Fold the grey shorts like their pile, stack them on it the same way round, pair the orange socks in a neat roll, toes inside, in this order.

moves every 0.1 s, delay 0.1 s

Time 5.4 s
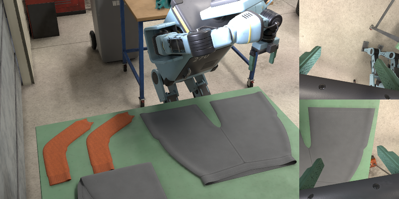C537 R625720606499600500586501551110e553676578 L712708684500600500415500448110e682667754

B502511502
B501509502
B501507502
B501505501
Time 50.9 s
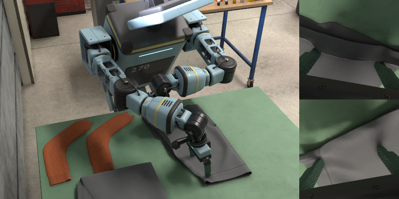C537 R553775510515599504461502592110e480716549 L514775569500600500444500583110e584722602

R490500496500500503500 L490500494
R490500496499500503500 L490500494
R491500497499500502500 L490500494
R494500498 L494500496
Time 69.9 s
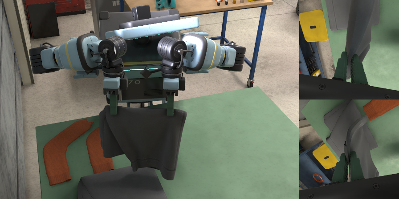C537 R474699496498597474506526596008e410674541 L520700494498597474506526596010e577677550

hold
hold
hold
hold
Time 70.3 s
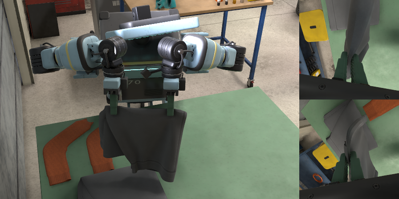C537 R474699496498597474506526596008e410674541 L520700494498597474506526596010e577677550

hold
L500500500
hold
hold
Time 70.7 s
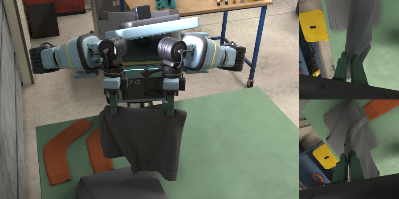C537 R474699496498597474506526596008e410674541 L520700493498597474506526596010e577677550

hold
hold
hold
hold
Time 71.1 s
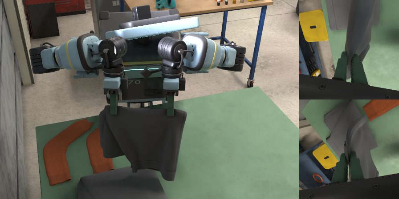C537 R474699496498597474506526596008e410674541 L520700494498597474506526596010e577677550

hold
hold
hold
hold
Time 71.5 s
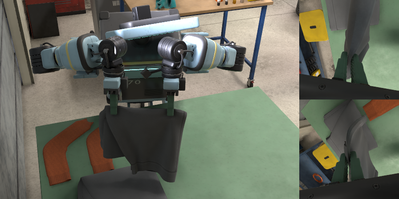C537 R474699496498597474506526596008e410674541 L520700494498597474506526596010e577677550

hold
hold
hold
hold
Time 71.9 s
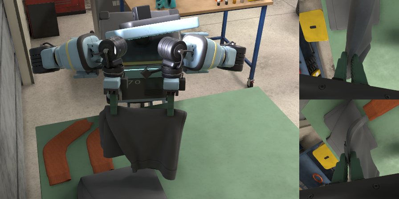C537 R474699496498597474506526596008e410674541 L520700494498597474506526596010e577677550

hold
hold
hold
hold
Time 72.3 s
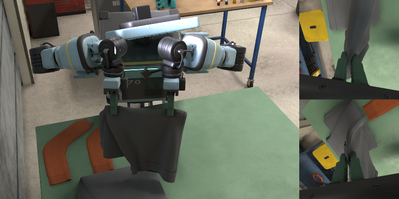C537 R474699496498597474506526596008e410674541 L520700493498597474506526596010e577677550

hold
hold
hold
hold
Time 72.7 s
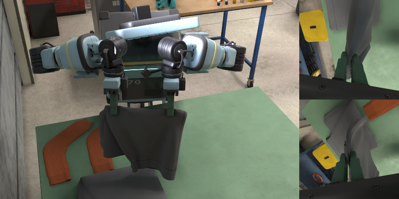C537 R474699496498597474506526596008e410674541 L520700494498597474506526596010e577677550

hold
hold
hold
hold
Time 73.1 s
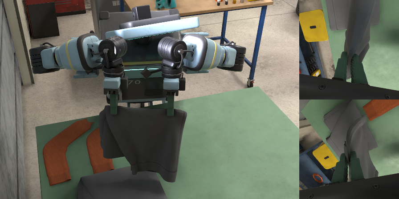C537 R474699496498597474506526596008e410674541 L520700494498597474506526596010e577677550

hold
hold
hold
hold
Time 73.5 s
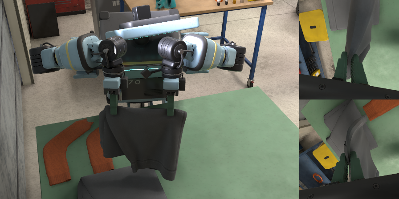C537 R474699496498597474506526596008e410674541 L520700494498597474506526596010e577677550

hold
hold
hold
hold
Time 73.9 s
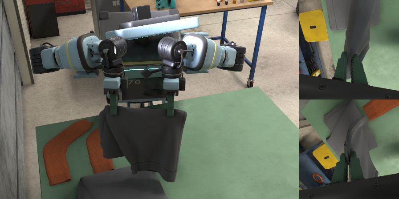C537 R474699496498597474506526596008e410674541 L520700494498597474506526596010e577677550

hold
hold
hold
hold
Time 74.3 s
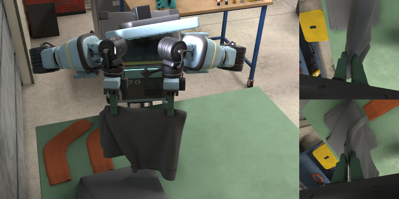C537 R474699496498597474506526596008e410674541 L520700494498597474506526596010e577677550

R498500492498498499500 L498499495498498499500
R496500485496497499500 L496499490496497498500
R494500482496497498500 L495499487495496498500
R495499481495496498500 L495499487495496498500
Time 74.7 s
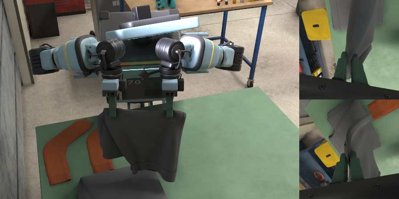C537 R473699492500596471504529596008e409675541 L519700491501596471503529596010e576677550

R496499482495496498500 L496499487495497498500
R496499482495496498500 L496499488495497498500
R496499482495497498500 L496499487495496498500
R496499482495497499500 L496499487495496498500
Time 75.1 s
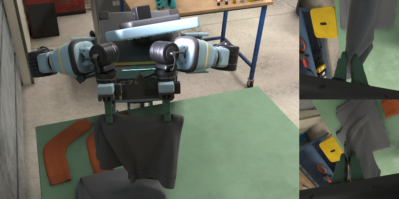C537 R471699484505593464499536593008e407677540 L517700485505593464499536593010e571676549

R496499482495496499500 L496499487495497498500
R496499482495497498500 L497498487495497498500
R496499482495497498500e497502500 L497499488495497499500
R496499482495497498500e497502500 L497499488495497499500
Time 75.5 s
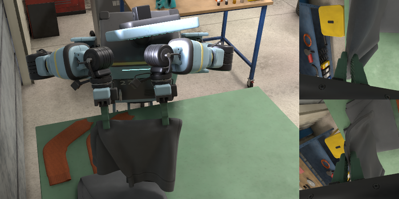C537 R470699476509590458495542591007e406679539 L515699479510590458495542590010e566676548

R497499482495497498500e498503499 L497499487495497498500
R497499482495497499500 L497499487495497498500
R497499482494497499500 L497499487495497498500
R498499483494497498500 L497499487495497498500
